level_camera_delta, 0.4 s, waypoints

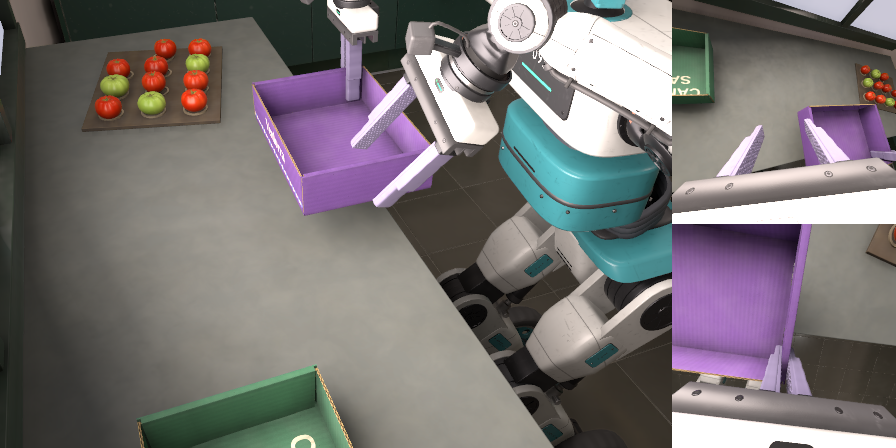R 27 563 1073, 0 100 0, -33 0 94, 9. L 47 448 653, -52 83 21, -31 -41 86, 75. Base. Camera 673, 0 63 77, 100 0 0

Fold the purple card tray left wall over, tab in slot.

R500500501499500500491 L500500501 B492500418
